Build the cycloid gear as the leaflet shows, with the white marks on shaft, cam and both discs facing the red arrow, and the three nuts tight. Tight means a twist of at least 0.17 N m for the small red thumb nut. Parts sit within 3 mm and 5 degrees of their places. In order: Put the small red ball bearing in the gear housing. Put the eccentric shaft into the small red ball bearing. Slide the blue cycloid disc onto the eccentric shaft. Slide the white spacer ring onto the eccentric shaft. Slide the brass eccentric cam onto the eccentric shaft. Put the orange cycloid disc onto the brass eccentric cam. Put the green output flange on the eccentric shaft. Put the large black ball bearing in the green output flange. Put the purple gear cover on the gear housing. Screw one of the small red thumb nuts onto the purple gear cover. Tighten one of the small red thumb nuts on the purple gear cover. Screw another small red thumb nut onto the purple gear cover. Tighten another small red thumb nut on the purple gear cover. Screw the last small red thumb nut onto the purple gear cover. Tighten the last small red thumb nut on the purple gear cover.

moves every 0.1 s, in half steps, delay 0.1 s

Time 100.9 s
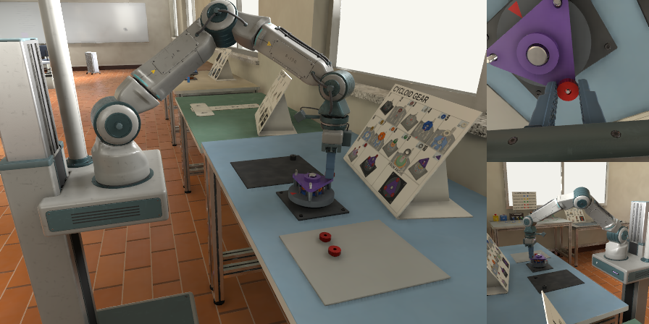C521 R555593463500600500526500596024e485499502

hold
hold
R498502501500496500500
R498500501500464500500
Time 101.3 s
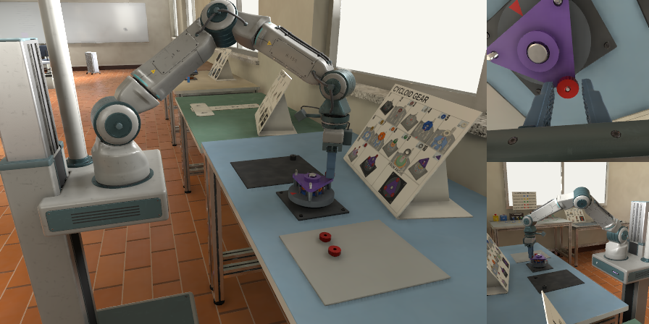C521 R555592463500600500526500597032e484499501

R497500499500422500500
R499500498500394500500
R501500497500386500500
R501500502498386501500
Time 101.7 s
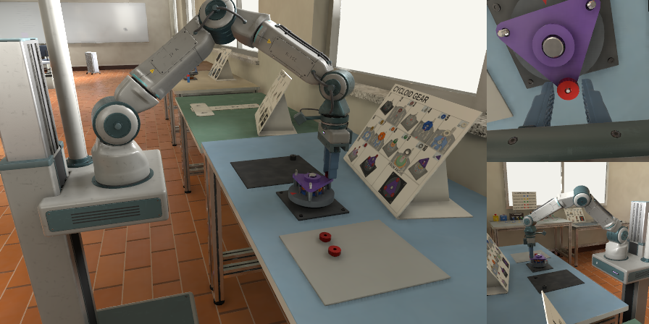C521 R555592463501600501472500596032e484495496

R500500500498386501500
R498500501500386500500
R499500498500386500500
R500500500500386500500
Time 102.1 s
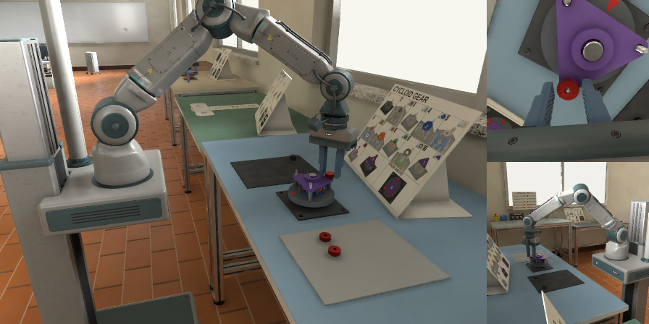C521 R555592463500600500412500547032e482492489

R500500500500386500500
R500498500500386500500
R499500498500386500500
R500500500500386500500
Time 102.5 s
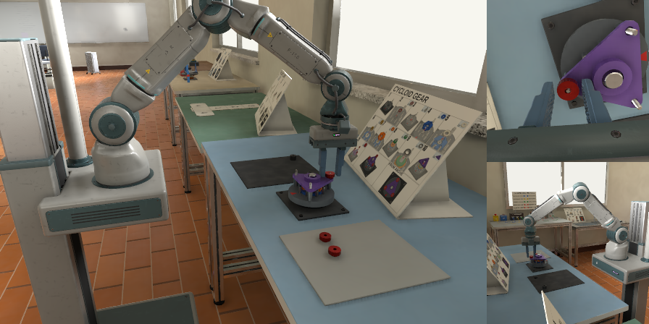C521 R555592463501600500405501470032e481490482

R500500500500386500500
R500498500500386500500
R500500500498384501500
R500500500498384501500
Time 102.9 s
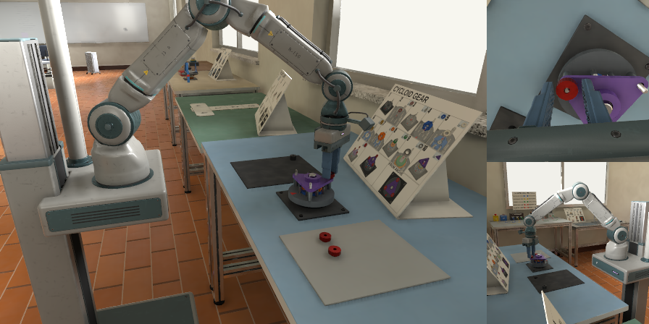C521 R555592463501600500455501411032e481489475

R500500500500386500500
R500500500500386500500
R500500500500386500500
R500500500500386500500
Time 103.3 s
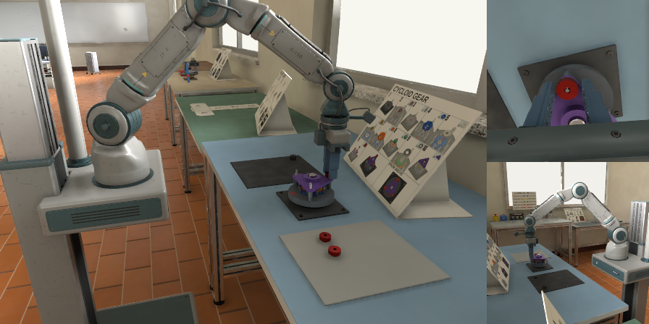C521 R555592463501600500533500405032e480489468

R500500500500386500500
R500500500500386500500
R500500500500386500500
R500500500500386500500
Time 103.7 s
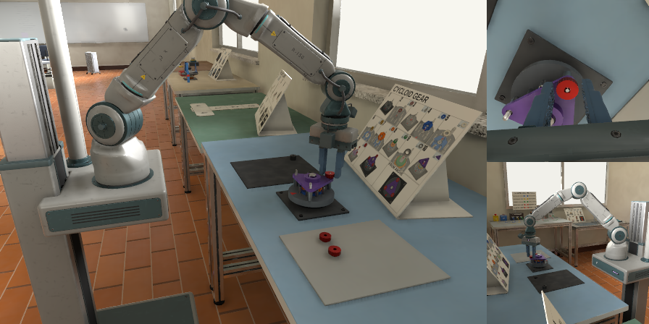C521 R555592463500600500586500448032e480489463

R499502498499386498500
R498500501499386498500
R498500501500386500500
R500500500500386500500
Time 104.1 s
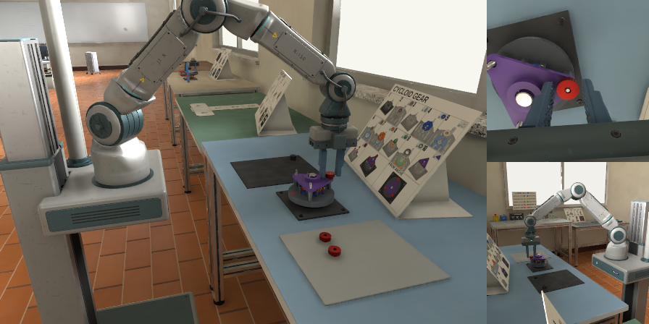C521 R555592463501600500597499525032e479490456

R500500500500386500500
R500500500499386498500
R500500500499386498500
R499500498500386500500
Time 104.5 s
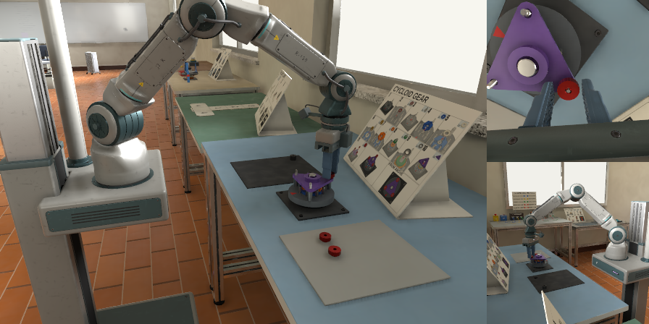C521 R555592463501600500541500591032e479493447

R500500500500388500500e502520456
R500500500500422500500e501520459
R500502500500464500500
R500500500
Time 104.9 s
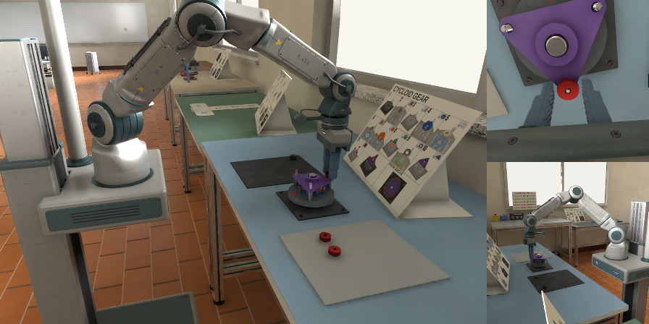C521 R555592463501600500478500598032e479496440

hold
hold
R500500500500500500468
hold
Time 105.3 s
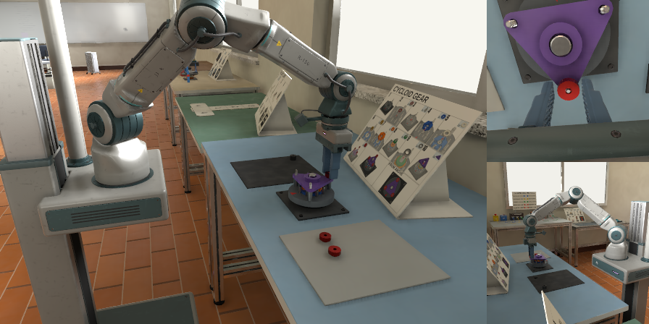C521 R555592463501600500477500597032e479496440

hold
hold
R500500500500518500500e500504494
R500500500500560500500e499500498
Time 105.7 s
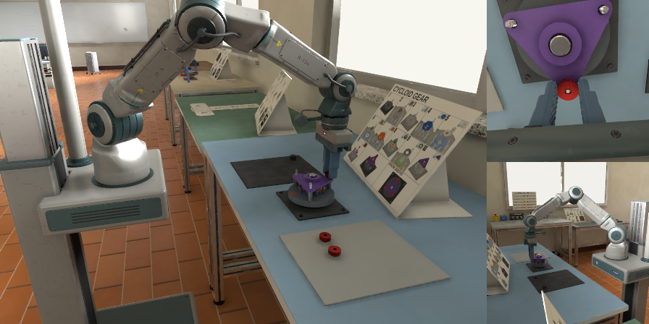C521 R555592463500600500478500597024e479496440

R500500500500596500500
R500500500500614500500
R500500500500616500500e500478543
R499500498500618500500
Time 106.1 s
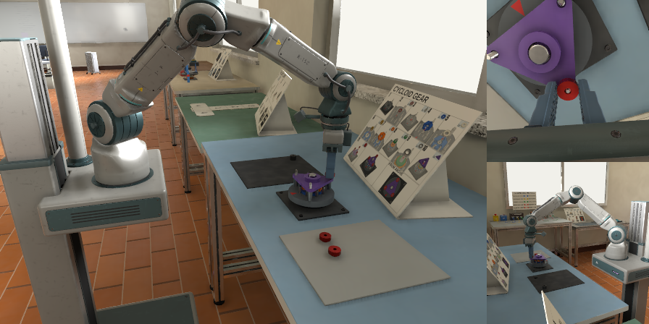C521 R555592463501600500541500591024e479494445

R499500498501618502500
R499500498501616502500
R499500498500616500500
R499500498500616500500
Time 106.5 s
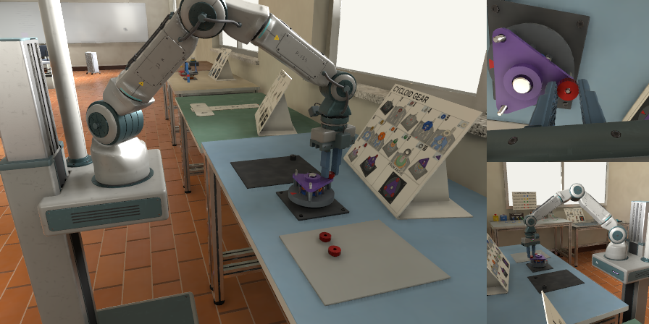C521 R555592463501600501595499533024e479491452

R499500498500618500500
R499500498501618502500
R499500498499616503500
R499498498499616503500
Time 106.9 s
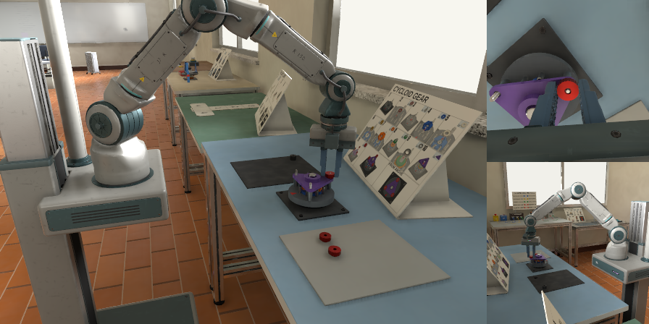C521 R555592463501600501588499453024e480489460

R499498498501616502500
R499498498500618500500
R499498498500616500500
R499498498500616500500
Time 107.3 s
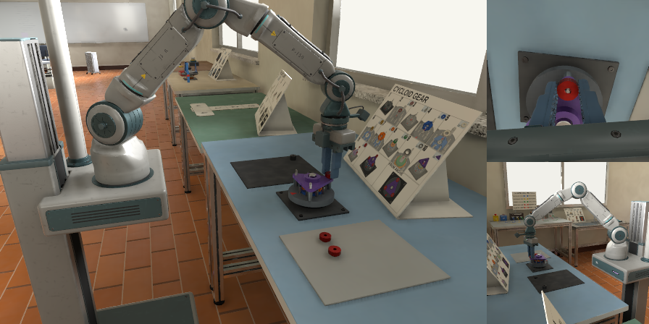C521 R555592463501600500527500404024e480488467

R499498498501616502500
R499498498501618502500
R499498498500618500500
R499498498500616500500
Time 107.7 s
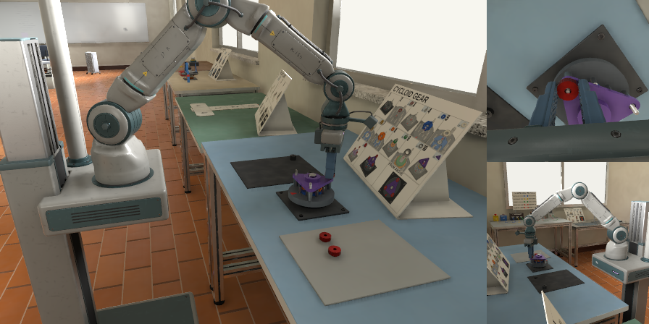C521 R555592463500600501458501409024e481489472

R500498500500616500500
R500498500500616500500
R500498500500616500500
R500498500500616500500
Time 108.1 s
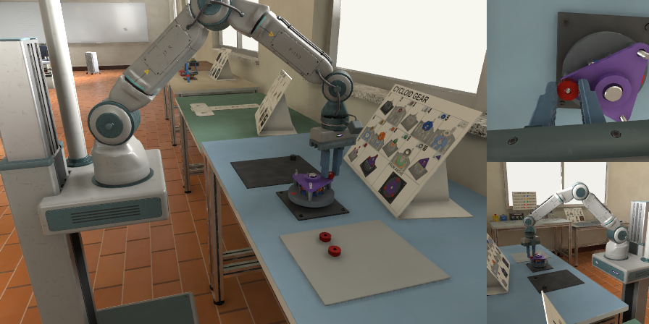C521 R555592463501600501402501478024e482490481

R500498500500618500500
R500498500500618500500
R500496500500618500500
R500496500500618500500
